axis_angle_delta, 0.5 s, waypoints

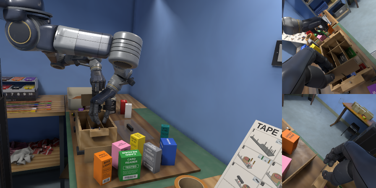R 319 -151 168, -4 -15 -99, -95 -30 8, 15, tips 15 32 124, 24 62 126, 7 62 126, -10 40 66, -21 39 59. L 335 126 210, 0 -6 -100, 0 100 -6, 0, tips 15 -40 124, 23 -53 126, 6 -54 125, -11 -43 56, -22 -42 51. Base. Camera 172 -905 462, 38 90 -22, 92 -38 8

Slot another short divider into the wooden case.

right position: 0.1 -2.9 -0.1; rotation: -0.04 -0.04 1.00 34.7; thumb: 0.0 0.0 0.0; index: 0.0 0.0 0.0; middle: 0.0 0.0 0.0; ring: 0.0 0.1 -0.1; little: 0.1 -0.1 -0.1
left position: -2.1 -6.7 -1.5; rotation: -0.35 -0.05 -0.93 0.6; thumb: 0.1 -1.2 -0.5; index: -0.1 0.6 -0.3; middle: 0.0 0.5 -0.3; ring: 0.0 0.0 0.0; little: 0.0 0.0 0.0
base: 0.0 0.0 0.0
